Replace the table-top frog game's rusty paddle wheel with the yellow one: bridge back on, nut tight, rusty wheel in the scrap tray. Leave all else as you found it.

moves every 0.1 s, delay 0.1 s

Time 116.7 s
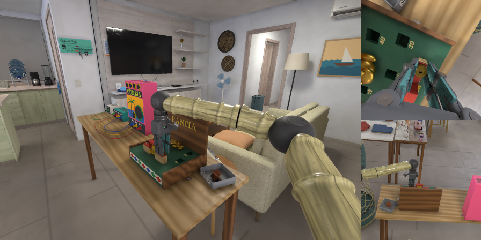C517 R482586424500600500426500432024e585544364

R500500500500552499500
R500500500500553499500
R500500500500553499500e499492497
R500500500500554499500
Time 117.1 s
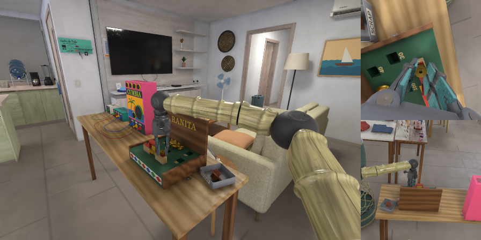C517 R482586424499600500400499501024e585539362

R501500501500553499500
R501500500500552499500
R501500500500553499500
R501500500500553499500
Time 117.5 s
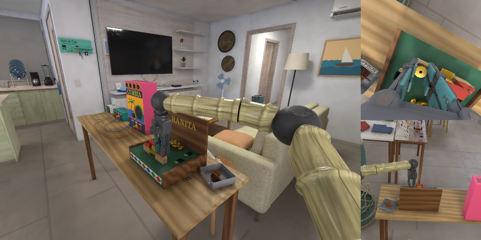C517 R482586424499600501430499572024e585535361

R501500500499552499500
R501500500499553499500
R501500500499552499500
R501500500499553499500
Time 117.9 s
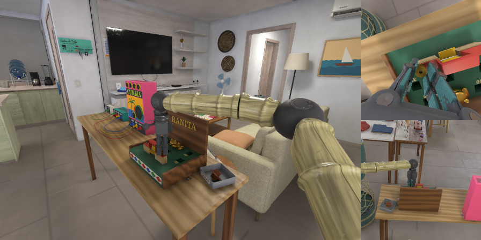C517 R482586424499600501501499600024e583529358

R501500500499553499500
R501500500499553499500
R501500500499554499500
R501500500499555499500
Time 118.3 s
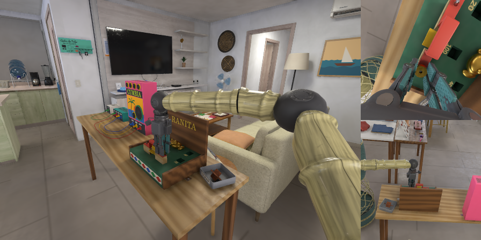C517 R482586424499600501571500570024e581523356

R501500500499555499500
R500500500499555499500
R500500500499556499500
R500500500500556499500
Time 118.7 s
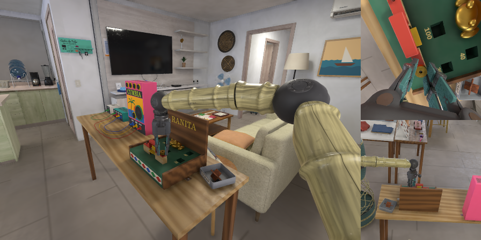C517 R482586425500600500600500496024e577516353

R500500500500554499500
R500500500500554499500
R500500500500555499500
R500500500499555499500
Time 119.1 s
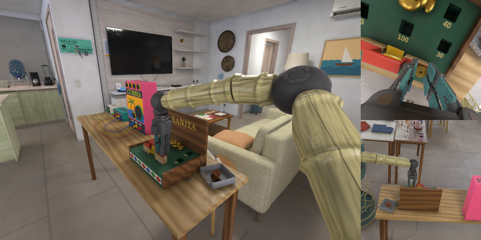C517 R482586425499600500565501424024e572508348

R500500500499555499500
R500500500499556498500
R500500500499555498500
R500500500499548499500
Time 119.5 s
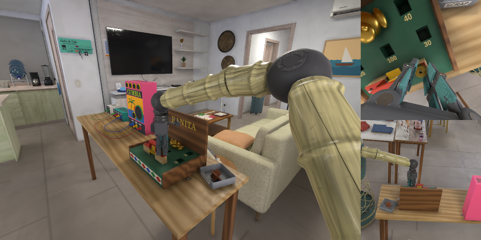C517 R482586424499600500488500401024e565500343

R500500500499528499500
hold
hold
R500500500500498500510
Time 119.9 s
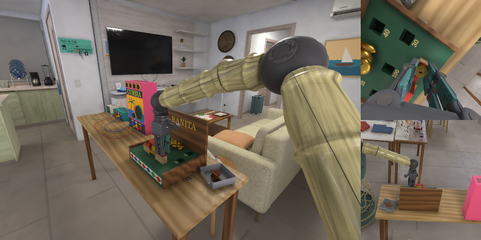C517 R482586424500600500446500416024e560496340

R500500500500495500500
R500500500499484500500
R500500500499472500500
R500500500500460500500
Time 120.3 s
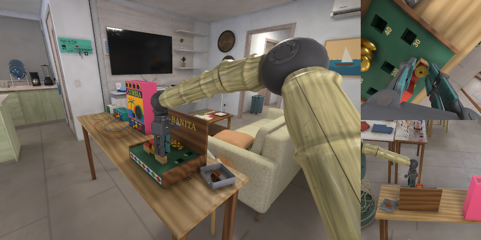C517 R482586424500600500455500411034e561497341

R500500500500451500500
R499499499500448500500
R500500500500448500500
R500500500500448501500
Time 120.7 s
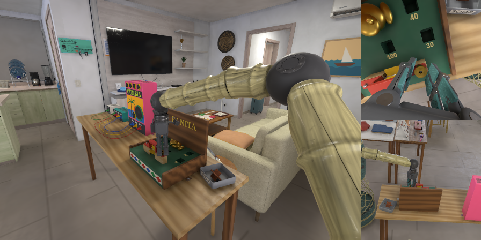C517 R482586424500600500521500402034e568504346

R500500500499447501500
R500500500500447500500
R499500500500447500500
R499500499500447500500
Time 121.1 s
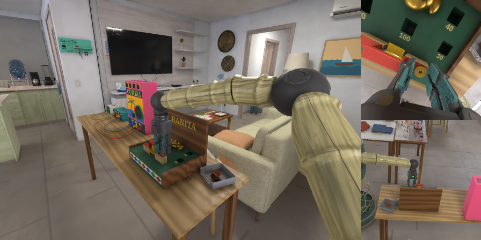C517 R482586424500600500584500445034e574512350

R500500500499447501500
R500500500499447500500
R500500500500448500500
R499500499500447501500
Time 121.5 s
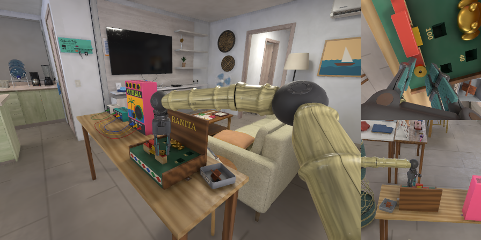C517 R482586425500600500598500521034e578519354

R500500499500447501500
R500500500500448500500
R499500500500447500500
R499500500499447500500
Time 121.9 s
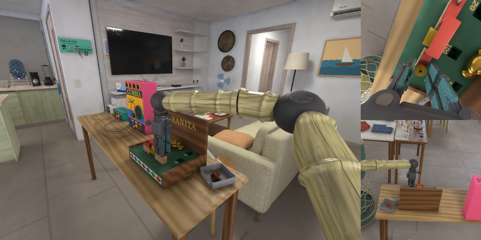C517 R482586424500600501555499584034e581526357

R500500500499447500500
R500499500500447500500
R500499499500448501500
R500500499500448501500
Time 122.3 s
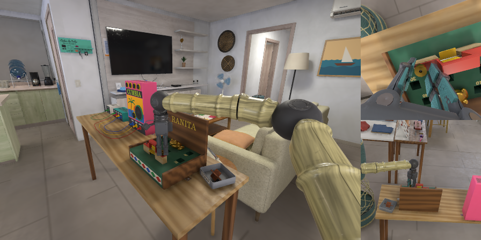C517 R482586424500600500479500598034e583532359

R500500500500447500500
R499500500500447500500
R499500500500447500500
R500500500499447500500
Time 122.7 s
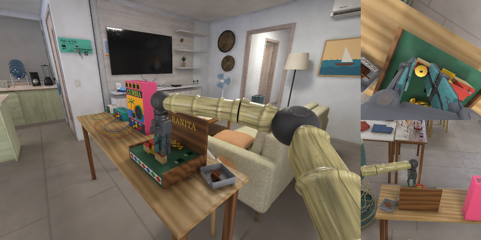C517 R482586424500600501416499554034e584537361

R500500500500448500500
R499500499500448500500
R500500499500447500500
R500500500500447500500
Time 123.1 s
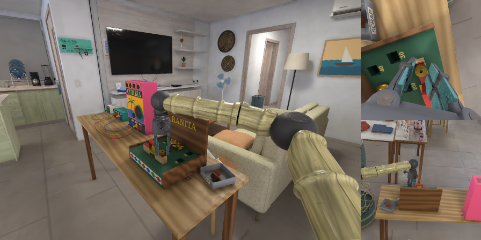C517 R482586424500600500402500480034e585541363

R500499500500450500500
R500500500500469500500
hold
hold
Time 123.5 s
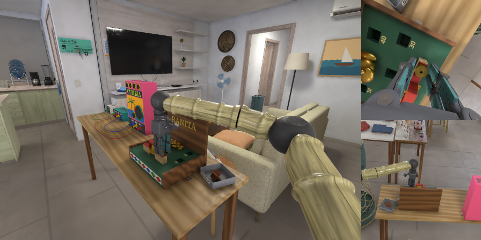C517 R482586424500600500435500424034e585545364

hold
R499499499500500500479
hold
hold
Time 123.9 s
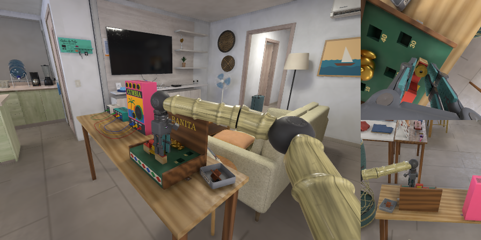C517 R482586424500600500436500423025e585545364

hold
R500500500500512500500
R500500500500533500500
R500500500500547500500
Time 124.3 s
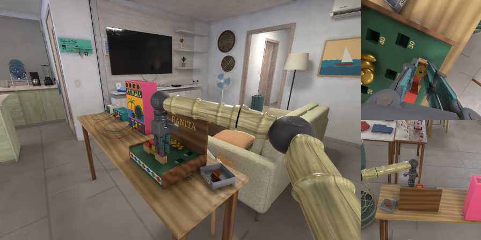C517 R482586424500600500427500432024e585544364

R500500500500552500500e499493498
R500500500500553499500
R500500500500553499500
R500500500500552499500
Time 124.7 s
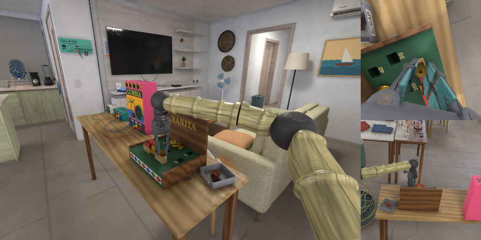C517 R482586424499600500400499502024e585541363

R500500500500552499500
R500500500500552499500
R500500500500552499500
R500500500500553499500
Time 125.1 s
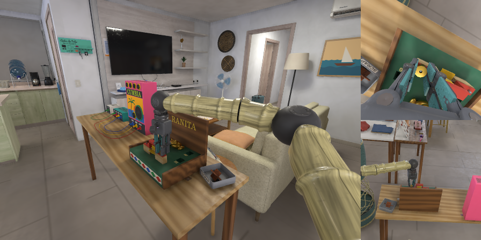C517 R482586424499600501430499571024e584536361

R500500500500554499500
R500500500500483500500
hold
hold
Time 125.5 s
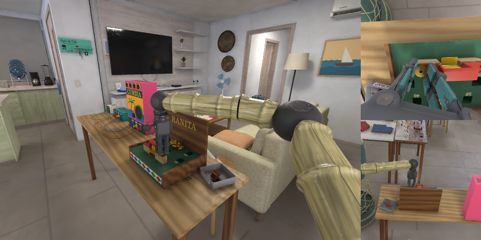C517 R482586424500600501455499589025e583532360

hold
hold
R500500500500505500500
R500500500500514500500
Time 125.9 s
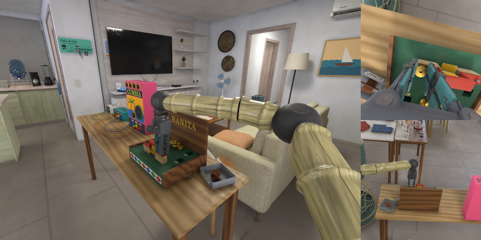C517 R482586424499600500441499581024e584534360

R500500500500520499500
R500500500500521499500
R500500500500515500500
hold
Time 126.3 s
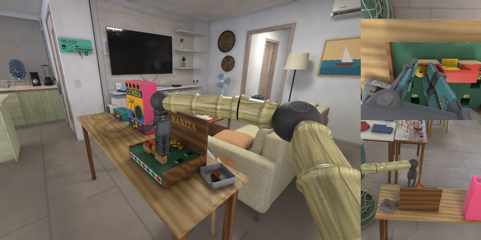C517 R482586424500600500461500592024e583532360

hold
R500500500500503500510
hold
hold
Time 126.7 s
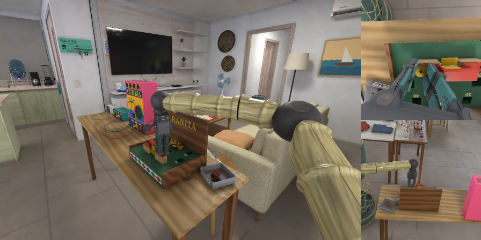C517 R482586424500600500463500593029e583532360

hold
R499498499
R499496499
R499494500
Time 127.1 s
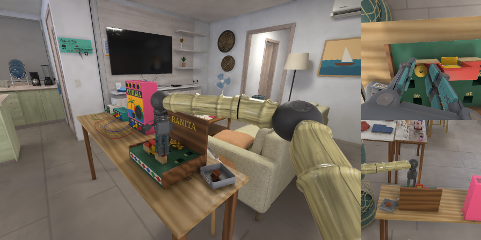C517 R482585424500600500465500594034e583532360

R500488500
R500482500
R500477500
R500474500
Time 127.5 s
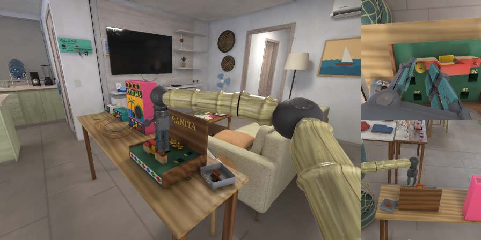C517 R482579424500600500465500594034e583530359

R500470500
R500467499500500500509
R500466498
R501467496500500500529
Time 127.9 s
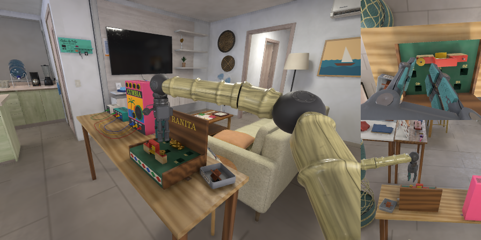C517 R482566424499600500465500594042e581525357

R502469492
R504472489500500499529
R505476489
R504479489500500500515
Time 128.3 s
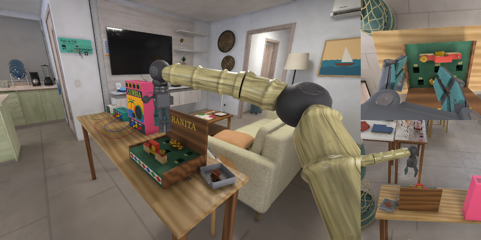C517 R483554420500600500465500594084e580519354

R503486492
R502491495
R500496498
hold
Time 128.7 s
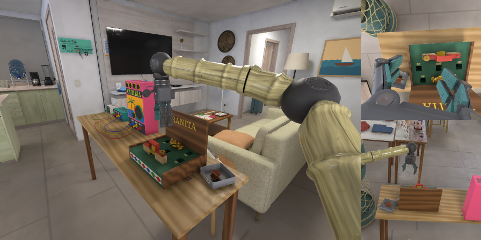C517 R485548417500600501465499594090e582516352

hold
hold
hold
hold
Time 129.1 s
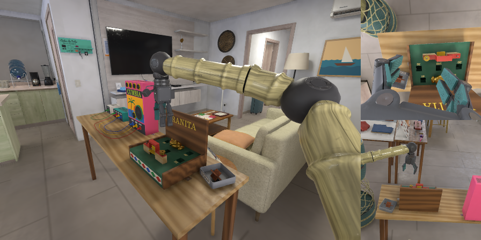C517 R485548417500600500465500594090e582516351

hold
hold
hold
hold
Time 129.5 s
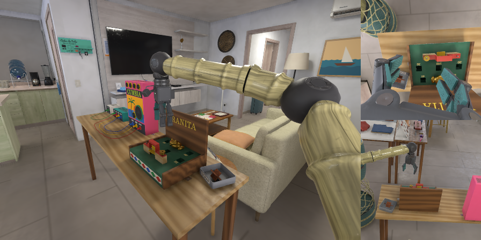C517 R485548418500600500465500594090e582516352

done
